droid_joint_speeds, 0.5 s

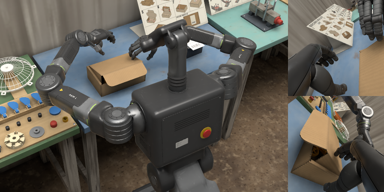R joints 80 57 -67 107 108 -45 -49, 520 -123 107, 31 30 -90, 10 93 34, 73, tips 15 2 125, 21 88 126, 3 92 125, -13 92 121, -27 93 108. L joints 94 27 -81 71 117 -40 -39, 646 -11 121, 16 -39 -91, -34 84 -42, 60, tips 15 -9 124, 21 -85 125, 4 -84 126, -12 -84 122, -27 -87 109. Torso joints 176. Base. Camera -693 582 1211, 62 -37 -69, -49 -87 3

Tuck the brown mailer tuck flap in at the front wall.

[0.29, 0.00, -0.13, 0.07, -0.15, 0.02, 0.78, 0.12, 0.000, -0.009, 0.000, 0.000, 0.017, -0.001, 0.002, 0.011, 0.000, 0.000, 0.011, 0.000, -0.002, 0.008, -0.003, 0.00, 0.00, 0.00, 0.01, 0.00, 0.00, 0.01, 0.37, 0.000, 0.000, 0.000, 0.000, 0.000, 0.000, 0.000, 0.000, 0.000, 0.000, 0.000, 0.000, 0.000, 0.000, 0.000, -0.001, 0.000, 0.000, 0.000]
